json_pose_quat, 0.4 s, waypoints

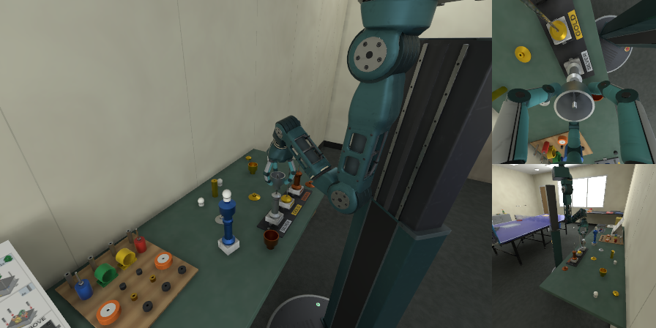R 176 -273 221, 0 0 -100, 10 100 0, 50, tips 0 -33 152, 29 17 152, -30 17 152. Base. Camera 463 454 697, -19 -86 -47, -98 21 1
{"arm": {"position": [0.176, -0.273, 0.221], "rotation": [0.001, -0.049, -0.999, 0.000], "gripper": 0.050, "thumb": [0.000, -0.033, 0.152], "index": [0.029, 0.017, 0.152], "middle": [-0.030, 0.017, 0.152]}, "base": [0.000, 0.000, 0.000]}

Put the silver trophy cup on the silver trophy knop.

{"arm": {"position": [0.176, -0.273, 0.192], "rotation": [0.000, -0.049, -0.999, 0.002], "gripper": 0.035, "thumb": [0.000, -0.021, 0.148], "index": [0.013, 0.010, 0.146], "middle": [-0.013, 0.008, 0.146]}, "base": [0.000, 0.000, 0.001]}
